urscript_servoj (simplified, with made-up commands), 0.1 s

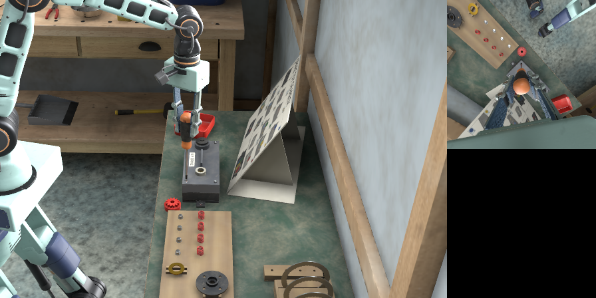R joints -26 16 -1 97 0 68 132, 446 201 244, -1 0 -100, -96 28 1, 32. Torso joints 367. Base. Camera 799 -1054 1051, -16 81 -56, 98 22 3
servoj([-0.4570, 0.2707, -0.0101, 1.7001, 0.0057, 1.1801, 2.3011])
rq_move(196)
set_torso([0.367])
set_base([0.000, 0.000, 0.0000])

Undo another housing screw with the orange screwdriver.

servoj([-0.4581, 0.2627, -0.0115, 1.6825, 0.0061, 1.2054, 2.3087])
rq_move(255)
